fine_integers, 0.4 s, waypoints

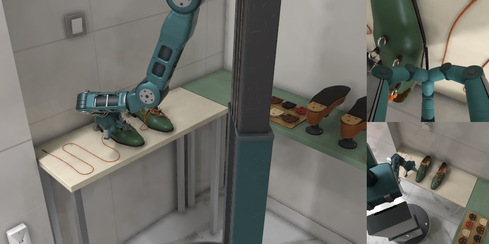R 378 -265 63, 7 -46 -88, 93 35 -12, 0, tips 0 -7 138, 7 4 138, -6 4 136. Base. Camera 149 1215 934, -4 -87 -49, -100 5 -1
37818,-26478,6349,15376,23029,-5128,0,0,-749,13770,710,410,13768,-628,362,13640,0,0,0

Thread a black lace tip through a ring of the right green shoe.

35449,-26119,6279,4213,27363,-7260,0,0,128,13169,-381,-185,12951,200,-96,12997,-12,0,3
